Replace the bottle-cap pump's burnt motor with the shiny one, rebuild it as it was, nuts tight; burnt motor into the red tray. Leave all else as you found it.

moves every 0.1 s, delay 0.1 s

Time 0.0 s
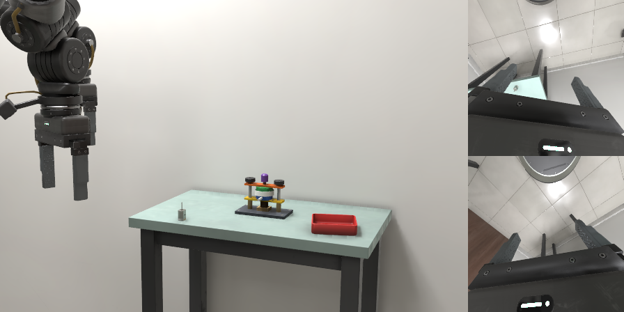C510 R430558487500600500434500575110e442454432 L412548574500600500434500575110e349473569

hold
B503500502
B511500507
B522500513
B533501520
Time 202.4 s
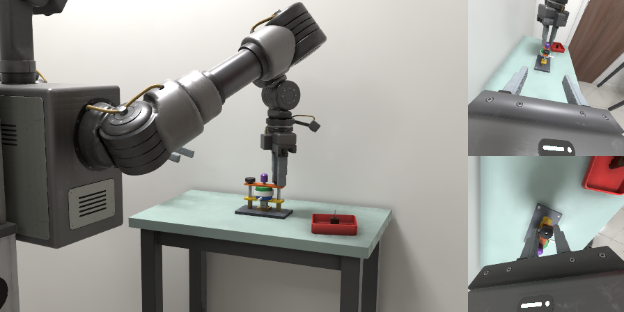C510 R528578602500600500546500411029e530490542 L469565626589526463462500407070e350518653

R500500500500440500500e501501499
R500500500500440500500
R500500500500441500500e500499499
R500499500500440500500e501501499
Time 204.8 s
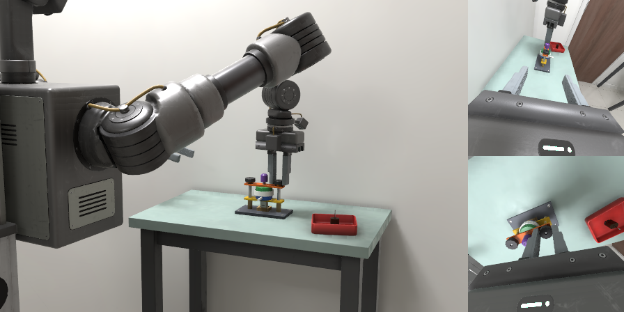C510 R528578601500600500572500431024e532494541 L469565626589526463462500407070e350518653

R500500501500560500500
R500500501500560499500e500499500
R500500501500560499500e499498500
R500500501500560500500e499499500
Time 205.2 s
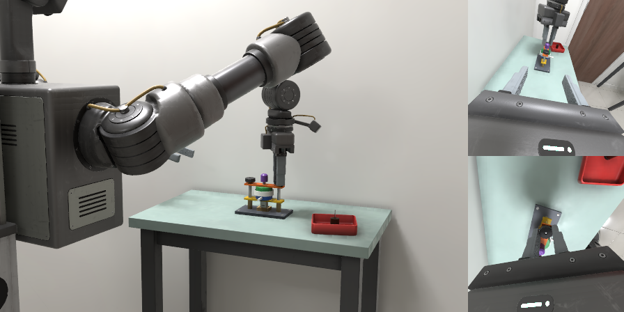C510 R528578601500600500491500400024e532494541 L469564626589526463462500407070e350518653

R500500501500560500500e499499500
R500500501500561500500
R500500501500560500500e500499500
R500500501500560500500
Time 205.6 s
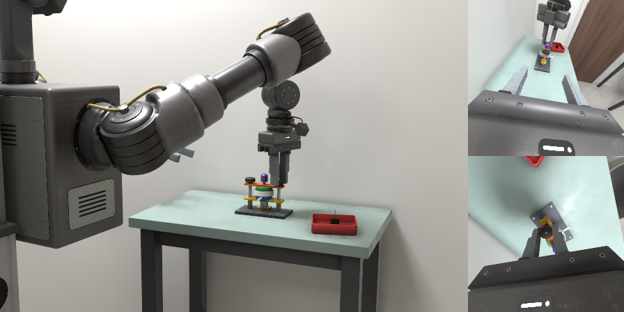C510 R528578601500600500417500444024e532494542 L469565626589526463462500407070e350518653

R500500501500560500500e499498500
R500500500500560500500
R500500500500559500500e500500499
R500500500500549500500e498497499
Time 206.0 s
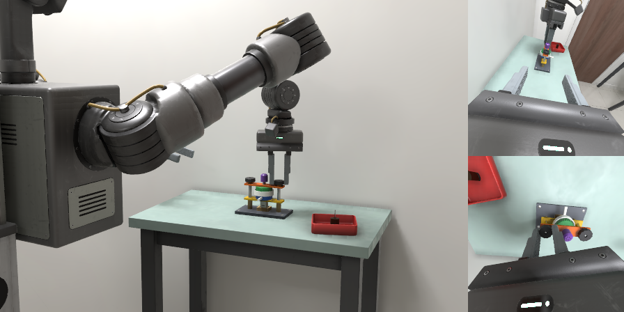C510 R528578602500600500404500528024e532494542 L469565626589526463462500407070e350518653

R499500499500536500500
R499500500500520500500
R499500500
R499500500500502500500
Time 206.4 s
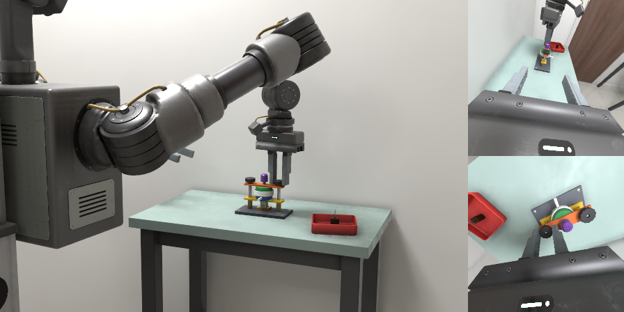C510 R528578602500600500418500557024e532494542 L469565626589526463462500407070e350518652

hold
R499500500500501500510
R499500500500501500506
hold
hold
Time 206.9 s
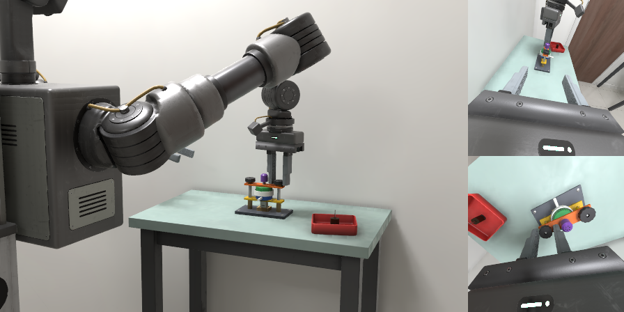C510 R528578602500600500419500558030e532494542 L469565626589526463462500407070e350518652

hold
hold
R500494500
R500486499
R501473498500498500500e493483495
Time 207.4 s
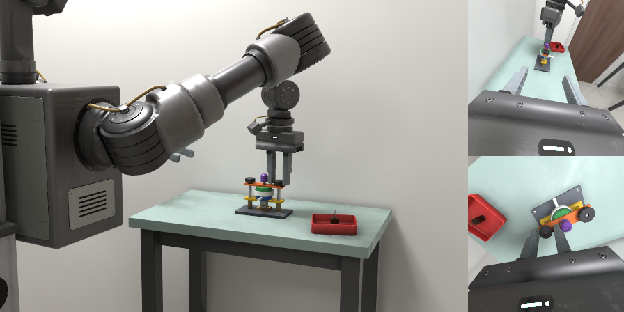C510 R528576602500600500419500558030e531493541 L469565626589526463462500407070e350518652

R502464496500495500511e489474492
R504465488500487500500e491474485
R508471480500478500523e497479478
R512478473500470500500e502483472
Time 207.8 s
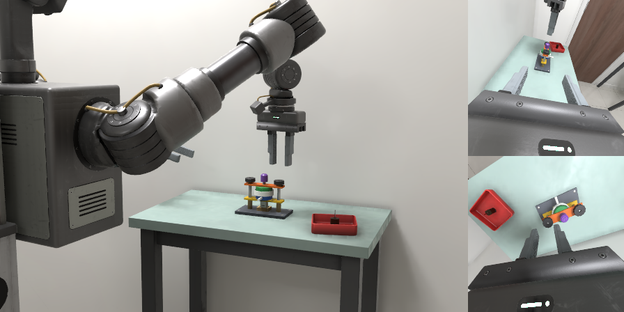C510 R529563598500600500411500546045e528483535 L469565626589526463462500407070e350518652

R514482470500466500514e504485470
R513485469500466500500e504488470
R512485470499466500514
R512486471499467499500
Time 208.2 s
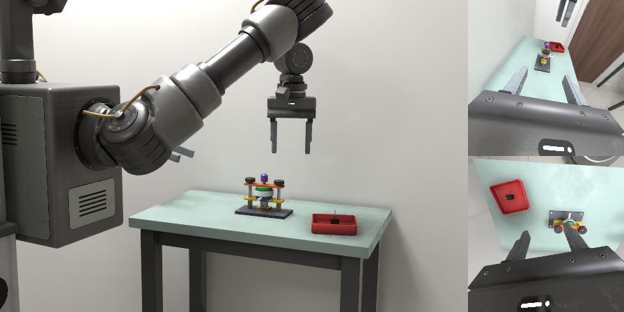C510 R535555585500600500400500499073e530477522 L469565626589526463462500407070e350518653

R511487474500471500500
R508491482500479500500
R505495489499487500500
R502498495499494500500
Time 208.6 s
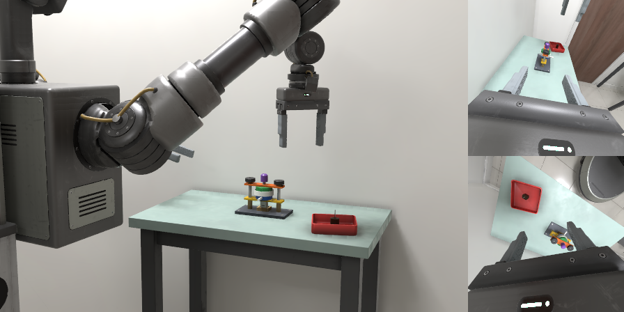C510 R539550576500600501407500462080e531475514 L469565626589526463462500407070e350518653

R501499499
hold
hold
hold
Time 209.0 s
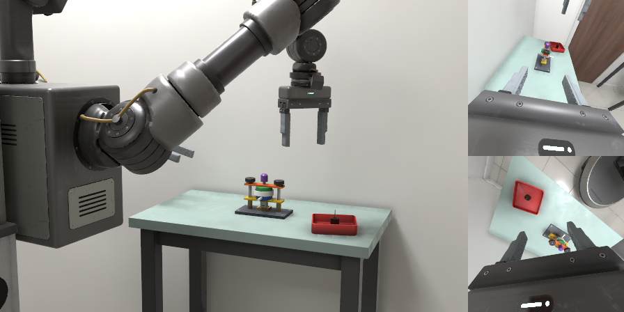C510 R540550575500600500409500459080e531475514 L469565626589526463462500407070e350518653

hold
hold
hold
hold
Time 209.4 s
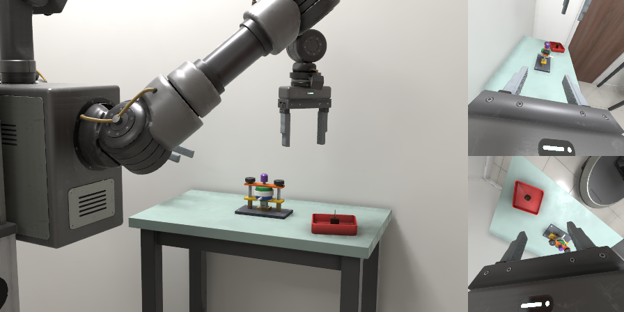C510 R540550575500600500409500459080e531475514 L469565626589526463462500407070e350518653

hold
hold
hold
hold
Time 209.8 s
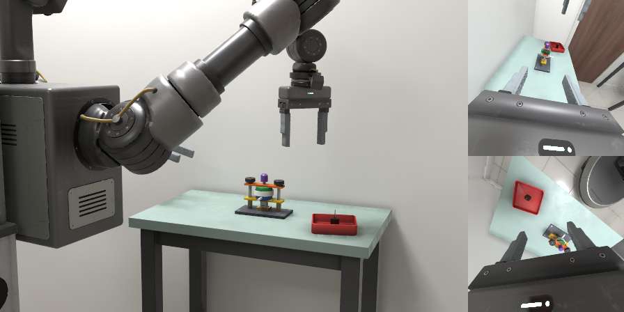C510 R540550575500600500409500459080e531475514 L469565626589526463462500407070e350518653

done
